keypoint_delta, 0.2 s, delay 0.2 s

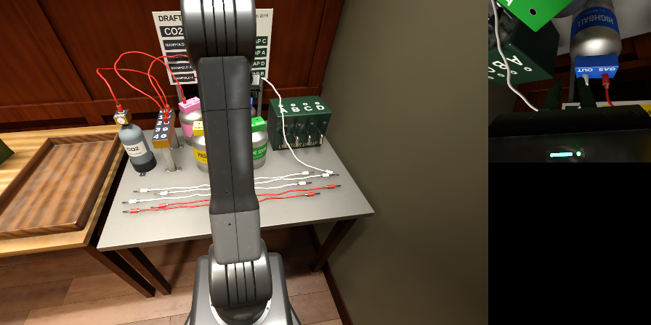R 28 418 810, 22 78 58, -97 12 21, 26. Base. Head -2 45. Camera 697, 0 71 71, 100 0 0

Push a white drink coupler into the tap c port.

R554507482488517480497525459 B500500500
